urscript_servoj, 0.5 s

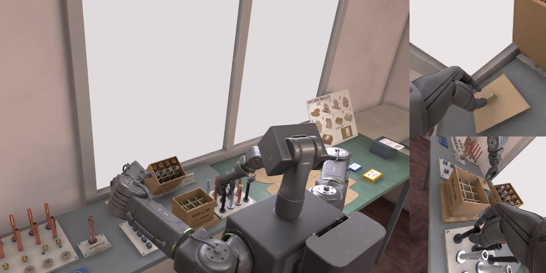R joints 83 68 -89 120 79 -50 9, 476 -193 97, 0 0 -100, 70 71 0, 7, tips 13 26 104, 13 54 105, 5 37 63, -8 34 56, -18 33 50. L joints 97 16 -122 60 69 -42 69, 724 125 64, 10 0 -100, -99 -10 -10, 9, tips 13 -24 105, 13 -54 106, 6 -36 63, -8 -34 56, -18 -33 50. Torso joints 651. Base. Camera -349 621 952, 68 -57 -46, -61 -79 8
servoj([1.4520, 1.1818, -1.5550, 2.0936, 1.3831, -0.8658, 0.1626]) # right
rq_move(233) # right
set_thumb([0.013, 0.026, 0.104]) # right
set_index([0.013, 0.054, 0.105]) # right
set_middle([0.005, 0.037, 0.063]) # right
set_ring([-0.008, 0.034, 0.056]) # right
set_little([-0.018, 0.033, 0.050]) # right
servoj([1.6883, 0.2825, -2.1316, 1.0393, 1.2080, -0.7355, 1.2032]) # left
rq_move(228) # left
set_thumb([0.013, -0.024, 0.105]) # left
set_index([0.013, -0.054, 0.106]) # left
set_middle([0.006, -0.036, 0.063]) # left
set_ring([-0.008, -0.034, 0.056]) # left
set_little([-0.018, -0.033, 0.050]) # left
set_torso([0.651])
set_base([0.000, 0.000, 0.0000])

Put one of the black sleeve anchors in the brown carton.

rq_move(255) # right
set_thumb([0.013, 0.034, 0.103]) # right
set_index([0.014, 0.045, 0.104]) # right
set_middle([0.005, 0.037, 0.062]) # right
set_ring([-0.008, 0.034, 0.055]) # right
set_little([-0.018, 0.033, 0.049]) # right
set_index([0.012, -0.054, 0.106]) # left
set_ring([-0.009, -0.034, 0.055]) # left
set_little([-0.018, -0.033, 0.051]) # left
set_base([0.000, 0.000, 0.0001])
